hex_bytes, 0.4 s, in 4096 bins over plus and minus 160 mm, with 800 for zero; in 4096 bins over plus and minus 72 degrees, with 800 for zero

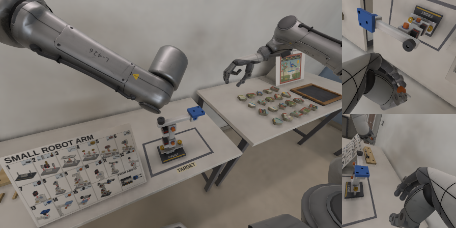R 306 282 557, -23 96 -14, -93 -18 31, 38, tips 14 23 134, 25 78 135, 7 77 136, -11 43 72. L -104 275 408, -79 42 45, -61 -65 -45, 9, tips 16 -36 134, 26 -62 136, 6 -61 135, -11 -46 60. Base. Camera 633, 0 66 75, 100 0 0

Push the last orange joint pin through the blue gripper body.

800800800800800800A288008008008008008008008008008008008009B74E24A385F6638D9FFF80080D80D800800800800800800800800800800800800
